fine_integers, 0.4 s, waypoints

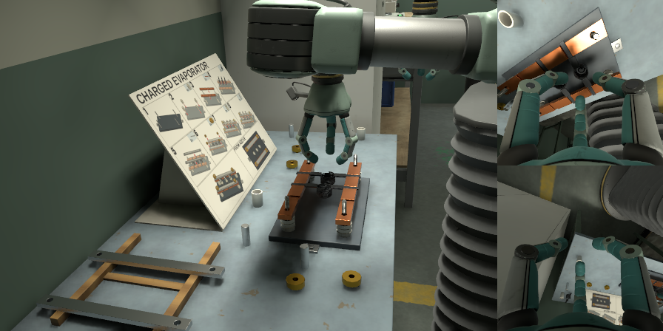R 372 -315 1023, 1 1 -100, -11 99 0, 44, tips 0 -30 147, 26 15 146, -26 15 146. L 430 125 948, 0 0 -100, 30 -95 0, 43, tips 0 30 147, 25 -15 146, -26 -14 146. Base. Camera 77 886 1289, 54 -74 -39, -82 -56 -8
37250,-31540,102256,-1802,31299,79,4417,0,-3020,14652,2586,1498,14635,-2608,1516,14649,43026,12460,94776,31015,4710,2,4325,0,3038,14669,2525,-1457,14614,-2553,-1447,14640,0,0,0

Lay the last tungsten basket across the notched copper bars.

37061,-31670,102255,-1815,31337,52,4433,0,-3004,14638,2563,1462,14701,-2560,1469,14683,42999,12515,94974,31014,4711,-19,4462,0,3079,14668,2635,-1566,14616,-2609,-1472,14655,0,4,-1
